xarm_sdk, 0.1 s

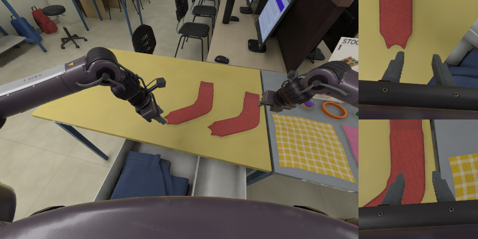R 547 -402 245, 47 -14 -87, -29 -96 0, 45. L 466 70 271, 13 -40 -91, -95 -31 0, 45. Base. Head 0 55. Camera 127 -1 738, 57 0 -82, 0 -100 0
right.set_servo_cartesian([546.7, -401.7, 245.2, 179.9, -29.2, -16.7])
right.set_gripper_position(346)
left.set_servo_cartesian([465.9, 70.3, 271.2, -179.9, -24.8, -71.9])
left.set_gripper_position(348)
base.move(0.0, 0.0, 0.0)
head.move(0.0, 55.1)

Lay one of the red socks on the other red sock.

right.set_servo_cartesian([558.8, -401.6, 239.0, 179.9, -29.3, -16.6])
left.set_servo_cartesian([466.1, 32.4, 267.5, -180.1, -24.9, -72.2])
base.move(0.0, 0.1, 0.0)
